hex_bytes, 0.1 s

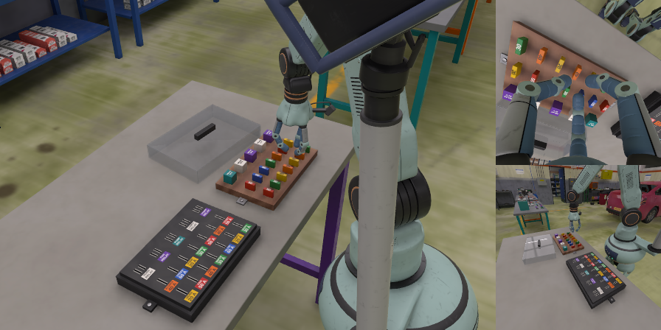R 119 792 1091, 1 100 -1, -53 -1 -85, 23, tips 0 -20 147, 17 10 146, -17 10 146. Base. Camera 904, 0 62 79, 100 0 0

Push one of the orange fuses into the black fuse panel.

800800800800800800D548008008008008008008008008008467E9822
